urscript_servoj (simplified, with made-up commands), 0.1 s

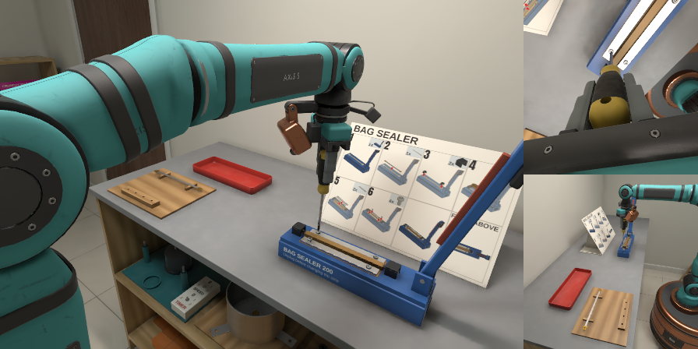R joints 19 -2 93 0 88 -140, 608 -185 225, 1 -1 -100, -85 -53 0, 31. Base. Camera -42 -281 518, 85 32 -42, 36 -93 2
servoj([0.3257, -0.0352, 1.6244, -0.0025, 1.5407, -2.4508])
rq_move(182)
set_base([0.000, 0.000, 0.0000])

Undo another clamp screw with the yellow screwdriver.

servoj([0.3252, -0.0358, 1.6272, -0.0023, 1.5356, -1.8306])
rq_move(254)
set_base([0.000, 0.000, -0.0001])
